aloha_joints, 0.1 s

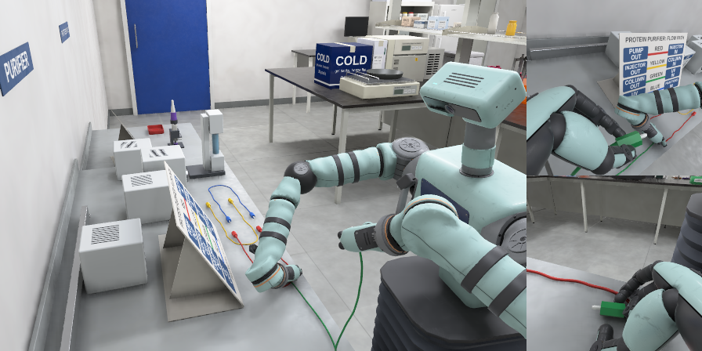R joints 90 26 -106 71 -125 139 16, 428 -191 854, 9 -66 -74, -99 -12 -1, 16, tips 14 19 90, 14 59 91, 6 36 63. L joints 56 86 -19 131 -84 65 -118, 371 128 1172, -31 -79 -53, -94 17 30, 4, tips 14 -27 104, 14 -49 106, 5 -38 54. Torso joints 243. Base. Camera 664 759 1582, -17 -91 -39, -98 18 1
[0.972, 1.496, -0.332, 2.285, -1.468, 1.137, -2.064, 0.04, 0.014, -0.027, 0.104, 0.014, -0.049, 0.106, 0.005, -0.038, 0.054, 1.570, 0.451, -1.848, 1.247, -2.178, 2.423, 0.273, 0.20, 0.014, 0.019, 0.090, 0.014, 0.059, 0.091, 0.006, 0.036, 0.063, 0.243, 0.000, 0.000, 0.000]

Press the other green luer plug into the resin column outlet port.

[0.972, 1.496, -0.332, 2.285, -1.468, 1.138, -2.064, 0.00, 0.015, -0.032, 0.103, 0.014, -0.043, 0.103, 0.005, -0.037, 0.055, 1.569, 0.450, -1.848, 1.246, -2.179, 2.423, 0.274, 0.19, 0.014, 0.019, 0.090, 0.013, 0.059, 0.091, 0.005, 0.037, 0.062, 0.243, 0.000, 0.000, 0.000]
